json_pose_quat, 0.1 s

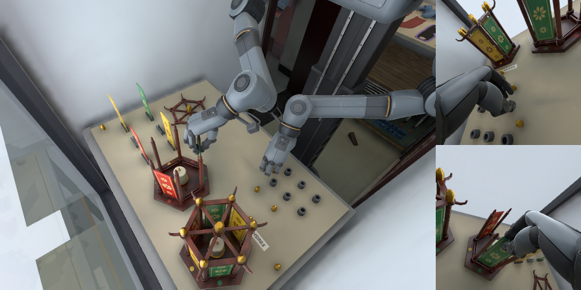R 618 18 215, 14 -1 -99, 87 -47 13, 0, tips 17 39 123, 24 53 125, 6 53 124, -14 42 57. L 421 131 86, -1 0 -100, -90 -43 1, 13, tips 16 -32 123, 25 -62 124, 6 -62 125, -13 -40 66. Base. Camera 827 353 748, -39 -47 -79, -80 60 4
{"right": {"position": [0.618, 0.018, 0.215], "rotation": [0.041, 0.856, 0.513, 0.056], "gripper": 0.000, "thumb": [0.017, 0.039, 0.123], "index": [0.024, 0.053, 0.125], "middle": [0.006, 0.053, 0.124], "ring": [-0.014, 0.042, 0.057]}, "left": {"position": [0.421, 0.131, 0.086], "rotation": [0.004, 0.845, -0.535, -0.002], "gripper": 0.013, "thumb": [0.016, -0.032, 0.123], "index": [0.025, -0.062, 0.124], "middle": [0.006, -0.062, 0.125], "ring": [-0.013, -0.040, 0.066]}, "base": [0.000, 0.000, 0.000]}

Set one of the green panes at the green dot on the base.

{"right": {"position": [0.617, 0.019, 0.216], "rotation": [0.043, 0.858, 0.509, 0.051], "thumb": [0.021, 0.064, 0.112], "index": [0.023, 0.039, 0.119], "middle": [0.006, 0.044, 0.119], "ring": [-0.013, 0.042, 0.057]}, "left": {"thumb": [0.017, -0.032, 0.123], "index": [0.025, -0.061, 0.124], "middle": [0.006, -0.062, 0.124], "ring": [-0.013, -0.040, 0.067]}}
